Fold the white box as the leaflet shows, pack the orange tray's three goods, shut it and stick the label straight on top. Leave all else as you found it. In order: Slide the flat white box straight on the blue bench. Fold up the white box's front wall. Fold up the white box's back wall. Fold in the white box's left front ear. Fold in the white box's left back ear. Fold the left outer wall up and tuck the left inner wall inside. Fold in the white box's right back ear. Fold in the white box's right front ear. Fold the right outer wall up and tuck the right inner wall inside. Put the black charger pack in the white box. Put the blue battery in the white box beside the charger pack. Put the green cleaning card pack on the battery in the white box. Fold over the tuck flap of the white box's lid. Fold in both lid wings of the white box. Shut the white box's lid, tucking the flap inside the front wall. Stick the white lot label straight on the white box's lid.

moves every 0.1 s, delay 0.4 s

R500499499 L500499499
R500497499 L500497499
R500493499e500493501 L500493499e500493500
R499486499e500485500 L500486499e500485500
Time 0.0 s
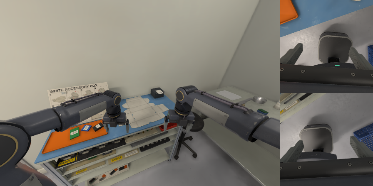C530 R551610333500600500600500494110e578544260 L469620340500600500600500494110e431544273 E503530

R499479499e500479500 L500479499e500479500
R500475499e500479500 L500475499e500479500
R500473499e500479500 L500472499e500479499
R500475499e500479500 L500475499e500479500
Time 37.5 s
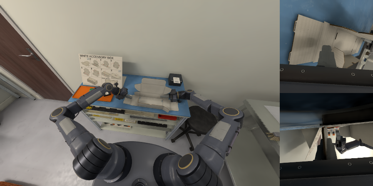C551 R548667376405527516483500401002e618614299 L483669379576563515562422512000e390636309 E508550

L517501472
L506499462
L515500463e490494491
L526500472e499492503
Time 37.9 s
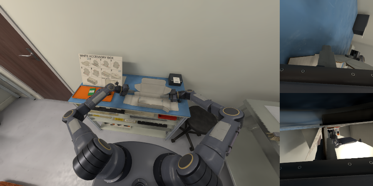C551 R548667376405528516483500401002e618614299 L490671391581553526550415516000e396642313 E508550

L534500486e511491517
R500504499500501500500 L533499498e517493522
L524499506e517498519
L515499508e513500513
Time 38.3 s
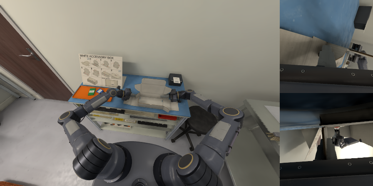C551 R548667376405528516484500401002e618614299 L496671379581552527550415516000e391640309 E508550

L507500505e507500507
L500499500e501500501
L486500491e490502489
L471498484499501502500e480499479
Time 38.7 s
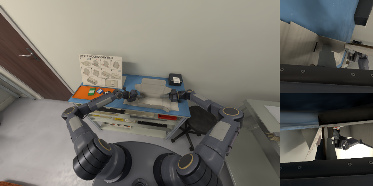C551 R548667376405527516484500401002e618614299 L508671377581553526550415516000e396637316 E508550

L458495485497507513500e481479487
L453491490495513522500e490461501
L469491495496511517500
L488494498
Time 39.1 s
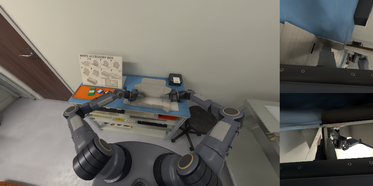C551 R548667376405527516483500401002e618614299 L507671377581553526550415516000e396637316 E508550

L498499499
hold
hold
hold
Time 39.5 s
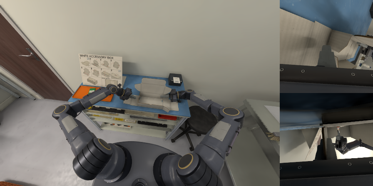C551 R548667376405527516483500401002e618614299 L491668373570570513569429512000e391626314 E508550

L474501503499511521540
L447500506499522540540e519442524
L439496508500523544540e524441523
L444497506500518538540e522456516
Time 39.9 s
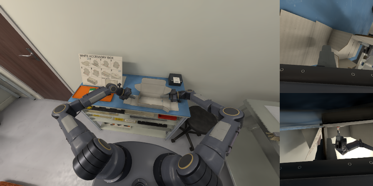C551 R548667376405528516483500401002e618614299 L491668373570570513569429512000e391626313 E508550

L453499505500511529540e515471509
L460502505501506521534e509481504
L468508504502502514500e503492501
L476512503501500509500
